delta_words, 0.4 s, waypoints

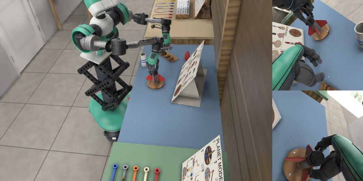R 26 1075 1387, 1 100 0, -51 0 -86, 53, tips 16 13 124, 23 80 125, 6 81 125, -10 40 63, -22 40 57. L 112 1073 1640, 0 100 0, 17 0 99, 23, tips 15 -28 124, 24 -66 125, 6 -66 125, -10 -40 66, -22 -39 60. Base. Camera 1193, -7 67 74, 99 10 0

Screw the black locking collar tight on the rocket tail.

R right 1 ccw 37 open 1t499500500i500500500m500501500r500500503l500500502 L right 0t500500500i500500500m500500500r500500500l500500500 B500500500
